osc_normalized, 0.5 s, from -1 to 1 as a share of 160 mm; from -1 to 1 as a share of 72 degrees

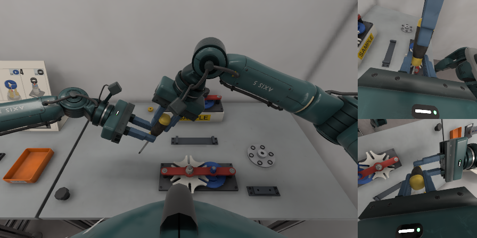R 402 47 251, -1 50 -87, 9 86 50, 29. L 403 76 210, -8 -88 -47, -100 7 4, 27. Base. Head 0 46. Camera 110 0 570, 70 0 -72, 0 -100 0

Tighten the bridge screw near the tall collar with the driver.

[0.000, 0.000, 0.000, 0.000, 0.000, 0.000, 1.00, 0.003, 0.012, 0.007, -0.005, 0.001, -0.001, 0.16, 0.000, 0.000, 0.000, 0.000, 0.000]
